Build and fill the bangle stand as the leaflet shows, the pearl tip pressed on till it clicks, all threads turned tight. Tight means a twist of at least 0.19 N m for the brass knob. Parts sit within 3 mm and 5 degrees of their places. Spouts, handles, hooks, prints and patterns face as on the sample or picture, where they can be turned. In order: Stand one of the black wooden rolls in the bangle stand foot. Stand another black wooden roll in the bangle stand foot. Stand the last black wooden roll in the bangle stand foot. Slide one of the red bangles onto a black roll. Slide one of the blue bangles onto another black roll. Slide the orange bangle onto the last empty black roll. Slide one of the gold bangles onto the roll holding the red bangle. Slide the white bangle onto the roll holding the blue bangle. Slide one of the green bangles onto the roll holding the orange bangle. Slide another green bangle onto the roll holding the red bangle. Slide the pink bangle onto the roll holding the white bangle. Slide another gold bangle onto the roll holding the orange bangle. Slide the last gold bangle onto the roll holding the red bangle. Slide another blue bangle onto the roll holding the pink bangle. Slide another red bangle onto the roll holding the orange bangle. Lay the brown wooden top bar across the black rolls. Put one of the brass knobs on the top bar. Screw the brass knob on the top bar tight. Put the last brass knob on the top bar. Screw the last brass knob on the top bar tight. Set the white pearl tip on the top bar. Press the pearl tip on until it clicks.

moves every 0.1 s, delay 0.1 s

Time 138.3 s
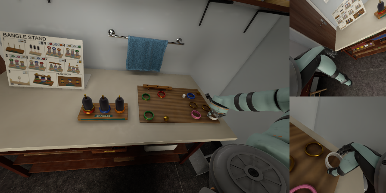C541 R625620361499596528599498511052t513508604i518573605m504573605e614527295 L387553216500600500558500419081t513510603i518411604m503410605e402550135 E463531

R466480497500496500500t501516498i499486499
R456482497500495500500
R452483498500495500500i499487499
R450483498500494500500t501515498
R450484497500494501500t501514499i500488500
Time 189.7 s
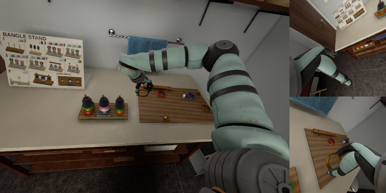C541 R510590363502600501580498559052t512507604i518571605m503572605e562525331 L388553215500600500558500419081t513510603i518411604m503410605e402550135 E463531

R455492489
R460496490
R467501491
R476503494500501501500
R485505496
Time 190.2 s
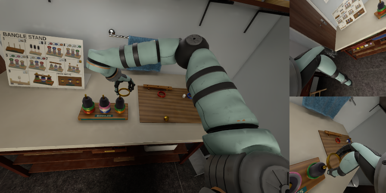C541 R488589358502600501581498559052t512507604i518571605m503572605e540524331 L388553215500600500558500419081t513510603i518411604m503410605e403550135 E463531

R493505497
hold
hold
hold
hold
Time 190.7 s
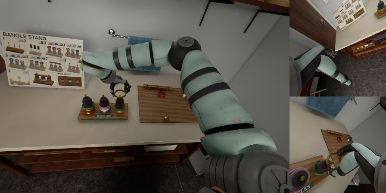C541 R484591357501600501581499559052t512507604i518571605m503572605e535526331 L388553215500600500558500419081t513510603i518411604m503410605e403550135 E463531

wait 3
Rt502516498
hold
R502499501
Rt502515499m500497499
R502498500i499490499
Rt501514499
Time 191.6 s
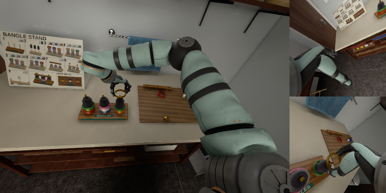C541 R485591358501600501581499559052t513507604i518571605m503572605e535526331 L388553215500600500558500419081t513510603i518411604m503410605e403550135 E463531

Rm500497500
R501500500t501515499i500488499
R501508500
R501517500
R501524500t500516499
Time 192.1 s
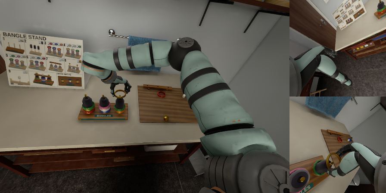C541 R484592358501600501581499559052t513507604i518571605m503572605e535527332 L388553215500600500558500419081t513510603i518411604m503410605e403550135 E463531

R500529500t500517498m500496499
R501529500i499487499
R502526500t501518498i499486499
R501520499
R501513499i499487499
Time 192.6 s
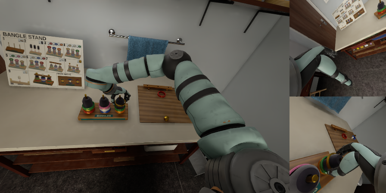C541 R484608358501600500581499559051t512507604i518571605m503572605e533537333 L388553215500600500558500419081t513510603i518411604m503410605e403550135 E463531

R502506499
R502501499
hold
R501498500
Rt501514499i500490499m500497500
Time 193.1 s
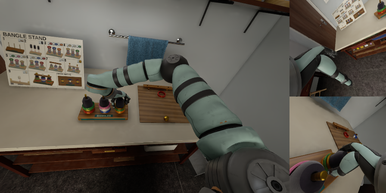C541 R484612358501600501581499559051t512508604i518571605m503572605e532539333 L388553215500600500558500419081t513510603i518411604m503410605e403550135 E463531

R501499500500499500500t500505500i500497500m500499500
R502499499t500499500i500501500m500501500
Rt500499500i500501500m500501500
R501497500t500498500i500502500m500502500
R501489500t500498500i500502500m500503500
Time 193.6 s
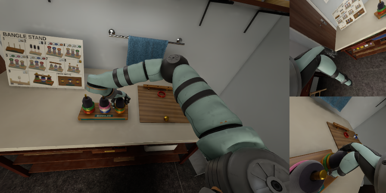C541 R484612358501600501580499559055t512505604i518573605m503574605e533539333 L388553215500600500558500419081t513510603i518411604m503410605e403550135 E463531

R501478499t500494500i500505500m500506500
R502468499t500493500i500506500
R505463499t500495500
R522472497500501500500
R540486494e538489503
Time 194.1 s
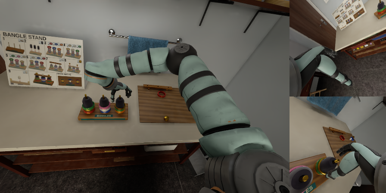C541 R486598357501600501580499559068t512499604i518579605m503579605e535531332 L388553215500600500558500419081t513510603i518411604m503410605e403550135 E463531

R550496492e544496503
R553502492e547500501
R554505492e547500498
R553506493500500499500
R553505495
